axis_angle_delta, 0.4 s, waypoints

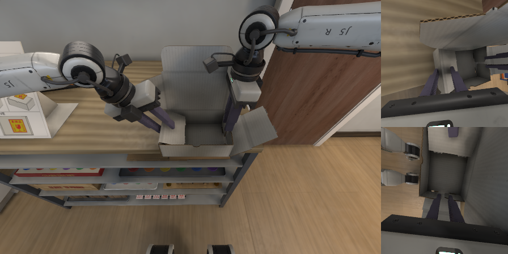R 464 -118 899, 1 3 -100, 100 0 1, 24. L 460 83 889, 23 -41 -88, 0 -91 42, 38. Base. Head 0 49. Camera 147 1 1242, 66 0 -75, 0 -100 0

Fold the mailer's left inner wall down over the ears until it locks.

right position: -0.1 0.0 -0.5; rotation: 0.36 0.91 -0.17 0.5; gripper: 2.5
left position: 0.0 0.0 -2.0; rotation: 1.00 0.08 0.00 20.4; gripper: 3.2
base: 0.0 0.0 0.0
head: 0.1 -0.1
